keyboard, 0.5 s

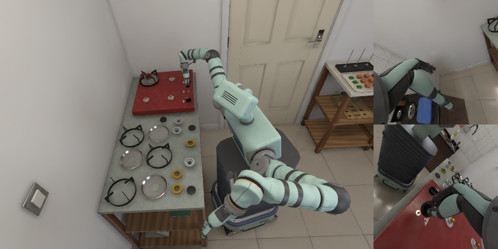R -86 983 1323, 0 100 0, 0 0 -100, 7, tips 13 30 104, 19 49 105, 4 50 105. L 27 733 233, 0 100 0, 86 0 51, 81, tips 13 10 103, 18 -89 104, 3 -90 105. Base. Camera 1118, -7 73 68, 100 9 0

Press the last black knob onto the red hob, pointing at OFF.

R> f39 s1 e1 x7
